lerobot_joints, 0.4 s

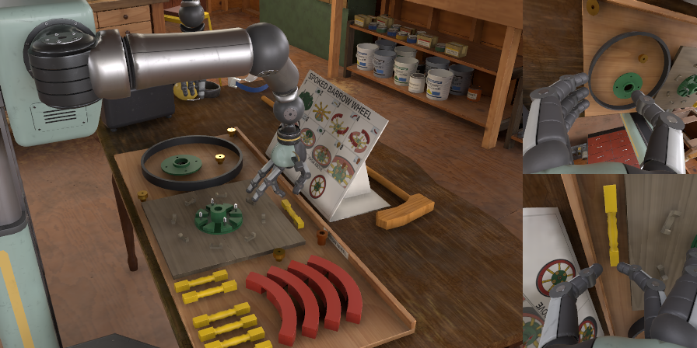R joints 92 4 -125 72 -58 11 -16, 580 -46 824, 2 -2 -100, -100 8 -2, 20, tips 0 -20 145, 23 102 129, 0 18 146, -23 102 129. L joints 117 66 -131 98 -70 22 -148, 476 410 957, -7 -23 -97, 6 -97 23, 64, tips 0 42 145, 23 -39 147, 0 -39 147, -23 -39 147. Torso joints 770. Base. Camera 20 -1168 1587, 34 80 -49, 92 -40 0
{"right_j1.pos": 91.7, "right_j2.pos": 4.5, "right_j3.pos": -124.8, "right_j4.pos": 71.6, "right_j5.pos": -57.7, "right_j6.pos": 10.7, "right_j7.pos": -15.5, "right_grip.pos": 16, "right_thumb_x.pos": 0.0, "right_thumb_y.pos": -20.0, "right_thumb_z.pos": 144.6, "right_index_x.pos": 23.0, "right_index_y.pos": 102.4, "right_index_z.pos": 129.0, "right_middle_x.pos": 0.0, "right_middle_y.pos": 18.1, "right_middle_z.pos": 146.5, "right_ring_x.pos": -23.0, "right_ring_y.pos": 102.4, "right_ring_z.pos": 129.0, "left_j1.pos": 117.3, "left_j2.pos": 66.3, "left_j3.pos": -131.2, "left_j4.pos": 97.6, "left_j5.pos": -69.7, "left_j6.pos": 21.9, "left_j7.pos": -147.8, "left_grip.pos": 51, "left_thumb_x.pos": 0.0, "left_thumb_y.pos": 42.1, "left_thumb_z.pos": 145.0, "left_index_x.pos": 23.0, "left_index_y.pos": -39.4, "left_index_z.pos": 146.7, "left_middle_x.pos": 0.0, "left_middle_y.pos": -39.4, "left_middle_z.pos": 146.7, "left_ring_x.pos": -23.0, "left_ring_y.pos": -39.4, "left_ring_z.pos": 146.7, "t1.pos": 769.7, "forward.pos": 0.0, "left.pos": 0.0, "turn_left.pos": 0.0}

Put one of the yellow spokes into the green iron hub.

{"right_j1.pos": 92.7, "right_j2.pos": 9.1, "right_j3.pos": -124.8, "right_j4.pos": 77.0, "right_j5.pos": -57.3, "right_j6.pos": 8.6, "right_j7.pos": -15.6, "right_grip.pos": 16, "right_thumb_x.pos": 0.0, "right_thumb_y.pos": -20.4, "right_thumb_z.pos": 144.4, "right_index_x.pos": 23.0, "right_index_y.pos": 102.0, "right_index_z.pos": 129.2, "right_middle_x.pos": 0.0, "right_middle_y.pos": 18.9, "right_middle_z.pos": 146.9, "right_ring_x.pos": -23.0, "right_ring_y.pos": 102.0, "right_ring_z.pos": 129.2, "left_j1.pos": 117.4, "left_j2.pos": 66.3, "left_j3.pos": -131.2, "left_j4.pos": 97.6, "left_j5.pos": -69.7, "left_j6.pos": 21.9, "left_j7.pos": -147.8, "left_grip.pos": 51, "left_thumb_x.pos": 0.0, "left_thumb_y.pos": 41.7, "left_thumb_z.pos": 145.0, "left_index_x.pos": 23.0, "left_index_y.pos": -39.4, "left_index_z.pos": 146.9, "left_middle_x.pos": 0.0, "left_middle_y.pos": -39.4, "left_middle_z.pos": 146.9, "left_ring_x.pos": -23.0, "left_ring_y.pos": -39.4, "left_ring_z.pos": 146.9, "t1.pos": 769.6, "forward.pos": 0.0, "left.pos": 0.0, "turn_left.pos": 0.0}
